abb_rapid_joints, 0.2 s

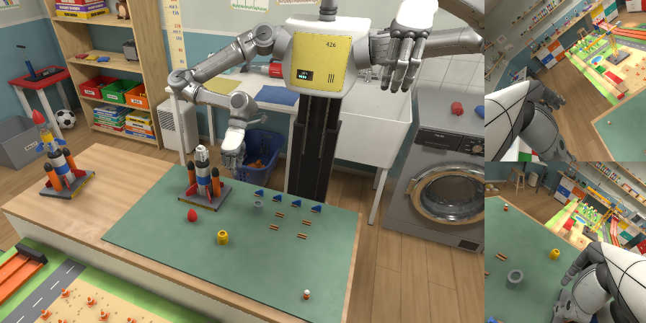R joints 44 56 -67 133 23 -84 88, 550 -167 163, 1 6 -100, 100 -3 1, 18, tips 14 24 134, 17 69 136, 7 47 80, -11 43 71. L joints 94 69 -51 110 83 -96 61, 632 238 595, 0 0 -100, -100 0 0, 104, tips 9 10 133, 25 -112 135, 7 -113 135, -11 -113 131. Torso joints 857. Base. Camera 1328 197 830, -74 -32 -59, -39 92 -1
T_ROB_R: MoveAbsJ [44.1,55.9,-66.6,133.3,23.2,-83.6,87.7], vmax, fine, tool0;
T_ROB_R: g_MoveTo 18.3;
T_ROB_R: Set_thumb [14.1,23.5,134.1];
T_ROB_R: Set_index [16.8,68.8,135.8];
T_ROB_R: Set_middle [6.6,47.2,80.2];
T_ROB_R: Set_ring [-10.7,43.4,71.1];
T_ROB_L: MoveAbsJ [94.3,69.3,-50.8,110.4,83.3,-96.4,61.2], vmax, fine, tool0;
T_ROB_L: g_MoveTo 103.7;
T_ROB_L: Set_thumb [8.8,10.0,133.1];
T_ROB_L: Set_index [24.9,-112.4,134.9];
T_ROB_L: Set_middle [6.5,-112.6,135.3];
T_ROB_L: Set_ring [-11.3,-113.3,131.3];
Set_torso [856.6];
Set_base [0.0,0.0,0.0];

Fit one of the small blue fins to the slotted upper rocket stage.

T_ROB_R: MoveAbsJ [43.5,52.2,-69.9,132.8,19.4,-85.1,90.1], vmax, fine, tool0;
T_ROB_R: g_MoveTo 9.7;
T_ROB_R: Set_thumb [15.7,30.3,134.0];
T_ROB_R: Set_index [16.7,67.1,135.7];
T_ROB_R: Set_middle [6.7,47.2,80.7];
T_ROB_R: Set_ring [-10.7,43.4,71.2];
T_ROB_L: MoveAbsJ [94.4,69.3,-50.7,110.3,83.3,-96.5,61.2], vmax, fine, tool0;
Set_torso [855.5];
Set_base [0.1,0.0,0.0];
